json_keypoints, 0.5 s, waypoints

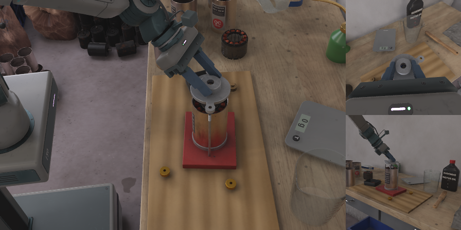R 605 -113 227, 60 -37 -71, -53 -85 0, 44. Camera 502 -737 868, 2 65 -76, 99 -10 -6
{"arm": {"points": [533.4, -68.3, 312.5, 621.9, -85.8, 227.1, 587.9, -140.3, 227.3]}}

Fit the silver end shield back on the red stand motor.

{"arm": {"points": [532.9, -67.5, 283.3, 618.8, -89.1, 198.0, 590.1, -135.3, 198.1]}}
